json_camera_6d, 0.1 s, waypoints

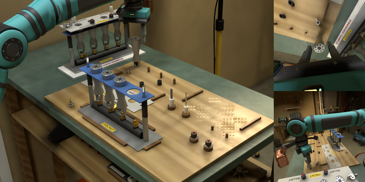R -5 -199 1655, 5 88 48, -94 -12 32, 53. Camera 1608, -5 -87 -48
{"arm": {"position": [-0.005, -0.199, 1.655], "rotation": [-0.337, 0.468, -0.817, -0.940, -0.123, 0.317], "gripper": 0.053}}

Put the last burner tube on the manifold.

{"arm": {"position": [-0.005, -0.199, 1.655], "rotation": [-0.348, 0.467, -0.813, -0.936, -0.127, 0.328], "gripper": 0.007}}
